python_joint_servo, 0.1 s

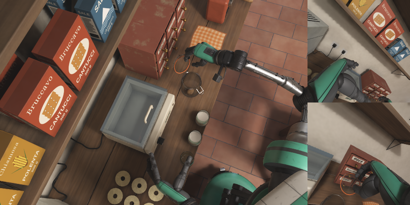R joints -19 64 43 115 57 -53 26, 499 -491 218, 45 4 -89, 87 -25 43, 20, tips 15 29 124, 24 64 125, 6 64 125, -10 40 66, -21 39 60. L joints 53 13 -31 140 23 -88 115, 413 -52 412, 29 -94 -17, -95 -30 5, 96, tips 15 12 123, 21 -106 124, 4 -106 125, -13 -107 122, -28 -104 102. Torso joints 270. Camera 334 79 1305, 21 -29 -93, -92 -39 -8
right.servo_j([-0.323, 1.118, 0.748, 2.002, 1.002, -0.920, 0.460])
right.gripper.move(0.020)
right.move_thumb(0.015, 0.029, 0.124)
right.move_index(0.024, 0.064, 0.125)
right.move_middle(0.006, 0.064, 0.125)
right.move_ring(-0.010, 0.040, 0.066)
right.move_little(-0.021, 0.039, 0.060)
left.servo_j([0.922, 0.222, -0.541, 2.446, 0.400, -1.531, 2.002])
left.gripper.move(0.096)
left.move_thumb(0.015, 0.012, 0.123)
left.move_index(0.021, -0.106, 0.124)
left.move_middle(0.004, -0.106, 0.125)
left.move_ring(-0.013, -0.107, 0.122)
left.move_little(-0.028, -0.104, 0.102)
torso.move(0.270)

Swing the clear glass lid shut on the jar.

right.servo_j([-0.302, 1.144, 0.762, 1.867, 1.279, -0.836, 0.120])
right.move_middle(0.006, 0.064, 0.126)
right.move_ring(-0.010, 0.040, 0.067)
